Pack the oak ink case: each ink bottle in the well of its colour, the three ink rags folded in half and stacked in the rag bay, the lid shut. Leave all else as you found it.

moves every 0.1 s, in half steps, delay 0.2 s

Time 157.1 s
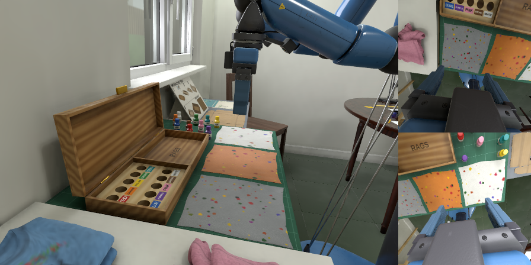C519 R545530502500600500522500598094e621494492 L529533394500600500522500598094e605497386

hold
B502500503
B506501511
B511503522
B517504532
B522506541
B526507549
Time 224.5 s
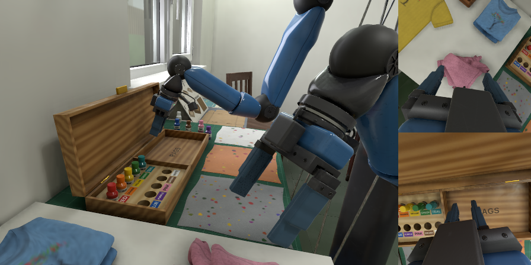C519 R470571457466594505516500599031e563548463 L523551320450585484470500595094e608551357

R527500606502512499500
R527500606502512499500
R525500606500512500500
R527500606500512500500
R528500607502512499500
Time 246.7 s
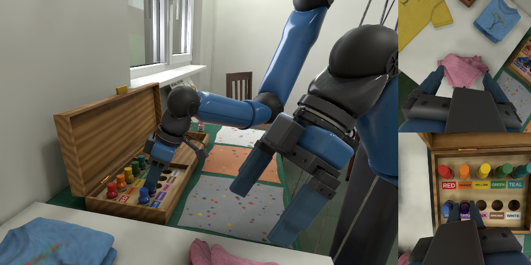C519 R476585392466594502505500600031e557542440 L523551320450585484470500595094e608551357

hold
hold
R500482500
R499460503
R503444512
R507438528
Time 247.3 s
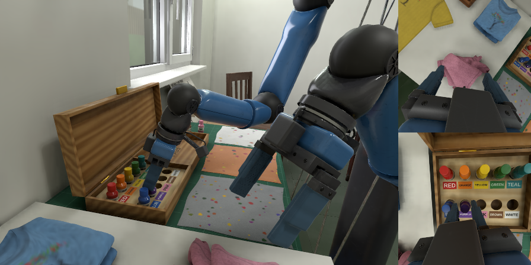C519 R476582392466594502505500600031e557542440 L523551320450585484470500595094e608551357

R515456561500504500500
R521480591500508500500
R524496604502508499500
R523500607502508499500
R523502607500508500500
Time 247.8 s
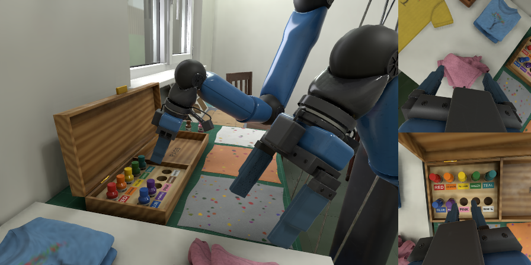C519 R479571407465594502508500600031e560545446 L523551320450585484470500595094e608551357

R525502606500508500500
R525502606502508499500
R525500606502508499500
R525500606502508499500
R522500605502508499500
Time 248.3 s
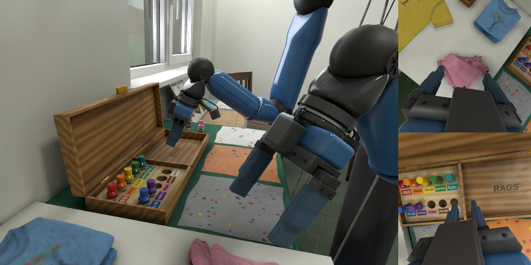C519 R486571436466594505515500599031e572550459 L523551320450585484470500595094e608551357

R522502605500508500500
R525502606500508500500
R525500606502508499500
R525500606502508499500
R522500605502508499500
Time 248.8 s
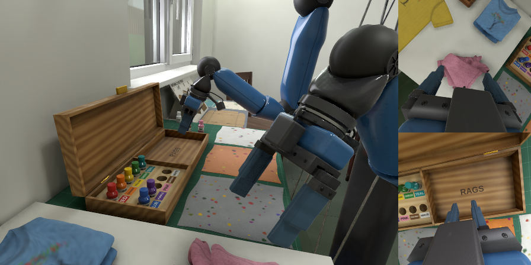C519 R493571465467594507522501598031e583552465 L523551320450585484470500595094e608551357

R522500605502508499500
R523500607502508499500
R525500606502508499500
R525500606503508501500
R523500607503508501500
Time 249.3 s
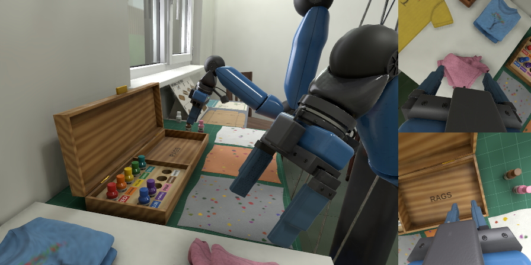C519 R500571494468594509529500596031e587552466 L523551320450585484470500595094e608551357

R523500607500508500500
R522502605500508500500
R523504607502508499500
R523510601502508499500
R516532573502506499500
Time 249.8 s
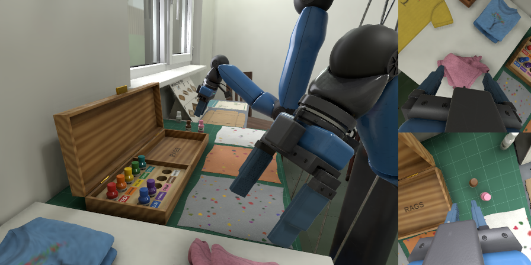C519 R507572523467594511535501594031e583552471 L523551320450585484470500595094e608551357

R508552542
R503554518
R500546506
R500534500
R500520500
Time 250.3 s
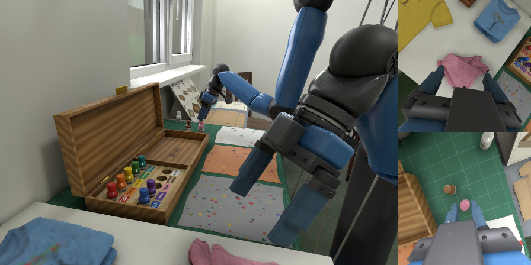C519 R510582537468594513538500592031e581551474 L523551320450585484470500595094e608551357

R500510500
R500506500
R500502500
hold
hold
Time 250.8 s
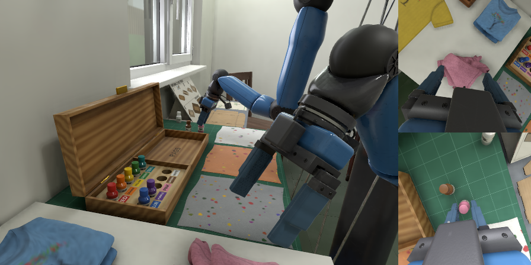C519 R510587537468594513538500592031e582551473 L523551320450585484470500595094e608551357

R499500498500500500494
R499500496
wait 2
R500498500500500500494
hold
R500500500500500500494
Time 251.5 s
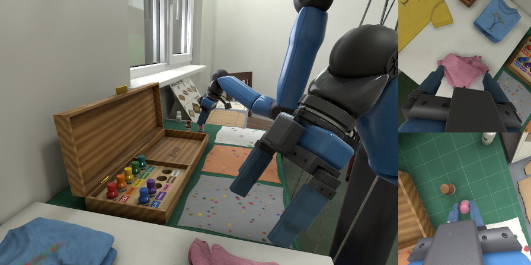C519 R510587536468594513539500592025e582551473 L523551320450585484470500595094e608551357

hold
hold
R500482500
R500462500
R500442500
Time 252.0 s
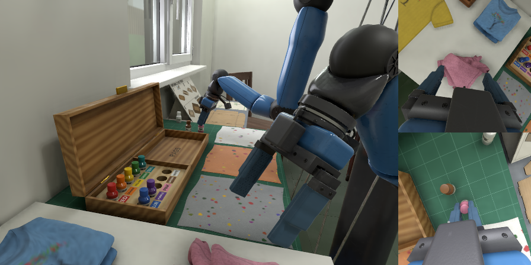C519 R510587536468594514539500592019e582551473 L523551320450585484470500595094e608551357

R499426498
R499414492
R496412480
R488434449499496498500
R481464419497492499500
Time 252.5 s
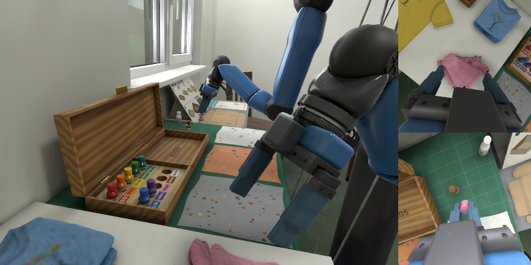C519 R509570535468594514539500592019e578551477 L523551320450585484470500595094e608551357

R478488401498492501500
R477498397500492500500
R477500399500492500500
R477500399498492501500
R477500399498492501500
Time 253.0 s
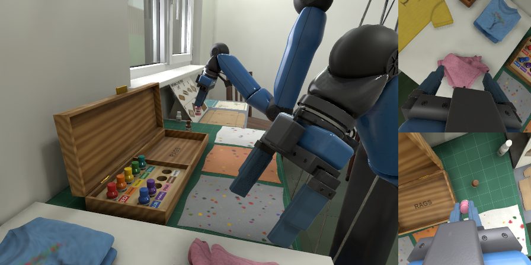C519 R504560514468594512533499594019e578551473 L523551320450585484470500595094e608551357

R477500399498492501500
R477502397498492501500
R477500397498492501500
R477500399500492500500
R477500397500492500500
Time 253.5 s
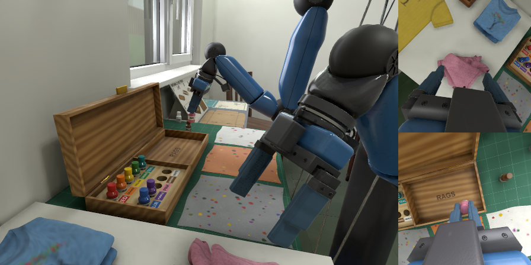C519 R498560487467594510527500596019e581552468 L523551320450585484470500595094e608551357

R477502397498490501500
R477500399498490501500
R477500399498492501500
R477500397497492499500
R477500397497492499500
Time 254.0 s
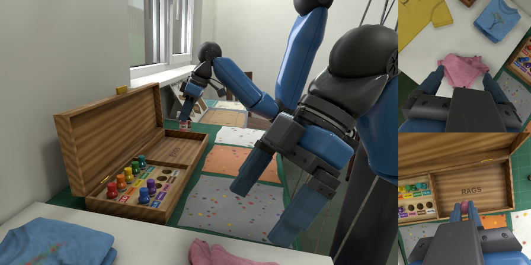C519 R492560459466594507519499598019e576551464 L523551320450585484470500595094e608551357

R477500397498492501500
R477500399500492500500
R477498399500492500500
R477498397498492501500
R477502399498492501500
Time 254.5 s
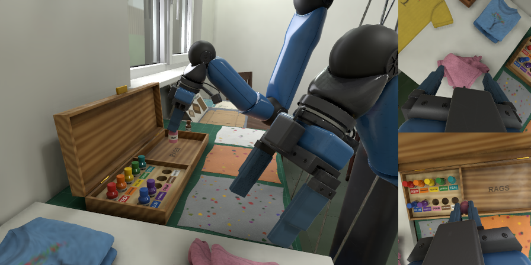C519 R485560431466594505512499599019e566549456 L523551320450585484470500595094e608551357

R479514405498492501500
R479530416498492501500
R488550447
R496562478
R499558496
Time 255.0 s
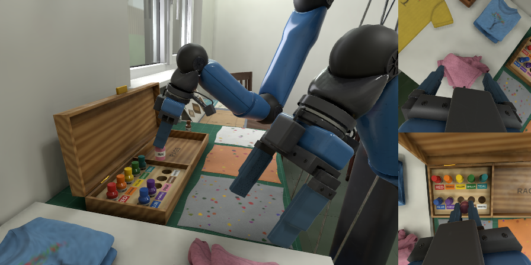C519 R479564405466594502505500600019e558544445 L523551320450585484470500595094e608551357

R501546502
R501530502
R500518500
R500510500
hold
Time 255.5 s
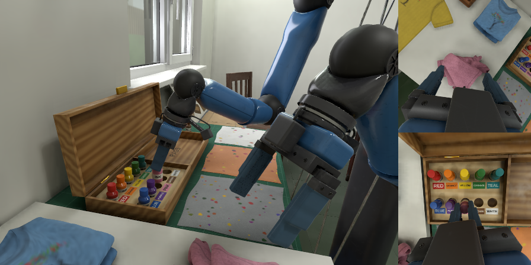C519 R478577402466594501504500600019e561545446 L523551320450585484470500595094e608551357

R501502502
hold
hold
hold
hold
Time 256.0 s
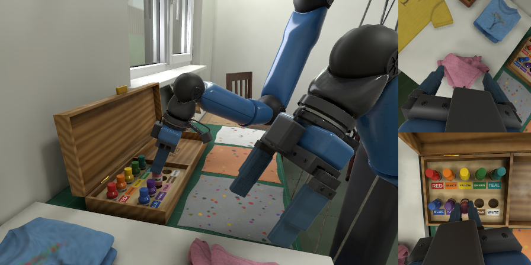C519 R478579402466594501504500600019e561545446 L523551320450585484470500595094e608551357

R499502498
R499504498
R500504500
R502506499
R502508499
R500510500
R500510500
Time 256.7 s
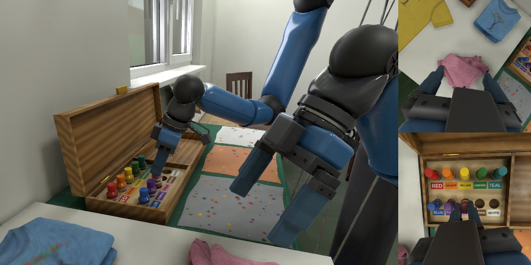C519 R478580402466594501504500600019e561545446 L523551320450585484470500595094e608551357

R501510502
R500510500
R500510500
R502510499
R502510499
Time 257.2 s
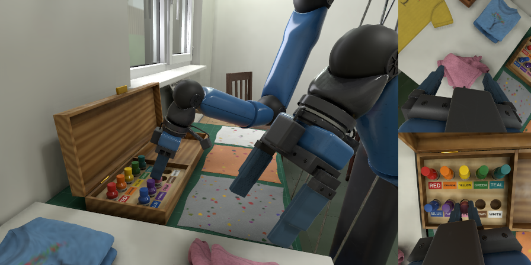C519 R478583402466594501504500600019e562546447 L523551320450585484470500595094e608551357

R500506500
hold
hold
R500502500500500500515
R500502500500500500512
hold
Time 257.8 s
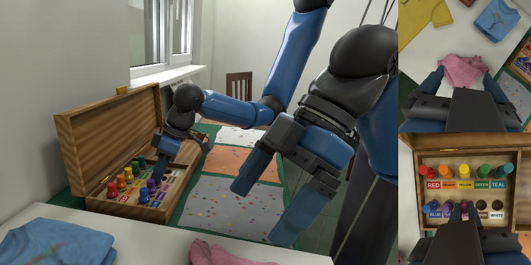C519 R478585402466594501504500600019e562546447 L523551320450585484470500595094e608551357

hold
hold
hold
hold
R501480502
R501460502
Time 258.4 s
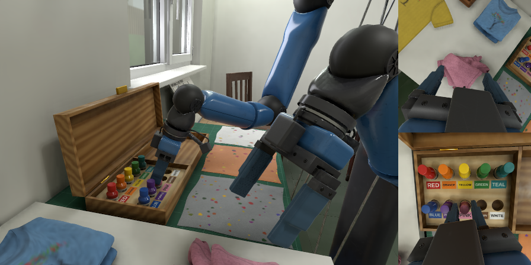C519 R478585402466594501504500600031e562546447 L523551320450585484470500595094e608551357

R502444510
R503438525
R507456555502504499500
R511478588502508499500
R513492603500510500500
